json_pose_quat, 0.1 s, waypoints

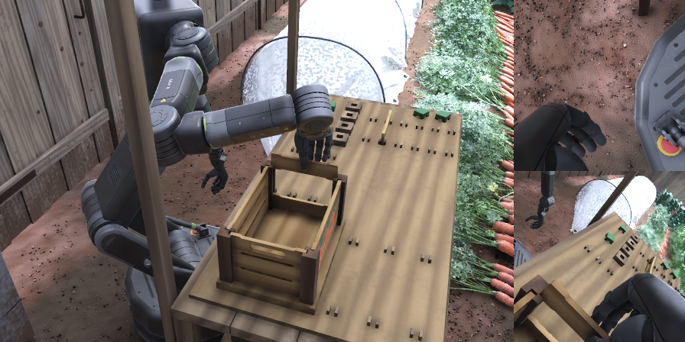R 148 -557 1039, 1 0 -100, 55 84 0, 3, tips 16 37 124, 21 57 125, 5 54 125, -12 51 122, -28 53 109. L 170 250 411, -65 5 -76, -76 8 65, 42, tips 15 -18 125, 21 -75 125, 4 -75 125, -12 -76 122, -27 -78 109. Base. Camera -329 -1367 1672, 33 75 -57, 91 -41 -1
{"right": {"position": [0.148, -0.557, 1.039], "rotation": [0.003, 0.287, 0.958, 0.002], "gripper": 0.003, "thumb": [0.016, 0.037, 0.124], "index": [0.021, 0.057, 0.125], "middle": [0.005, 0.054, 0.125], "ring": [-0.012, 0.051, 0.122], "little": [-0.028, 0.053, 0.109]}, "left": {"position": [0.170, 0.250, 0.411], "rotation": [0.236, 0.631, -0.695, -0.253], "gripper": 0.042, "thumb": [0.015, -0.018, 0.125], "index": [0.021, -0.075, 0.125], "middle": [0.004, -0.075, 0.125], "ring": [-0.012, -0.076, 0.122], "little": [-0.027, -0.078, 0.109]}, "base": [0.000, 0.000, 0.000]}

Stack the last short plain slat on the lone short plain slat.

{"right": {"position": [0.148, -0.558, 1.013], "gripper": 0.000, "thumb": [0.015, 0.049, 0.120], "index": [0.021, 0.049, 0.122], "middle": [0.005, 0.052, 0.124], "ring": [-0.012, 0.048, 0.121]}, "left": {"rotation": [0.237, 0.626, -0.698, -0.254], "thumb": [0.015, -0.018, 0.124], "little": [-0.027, -0.077, 0.109]}}
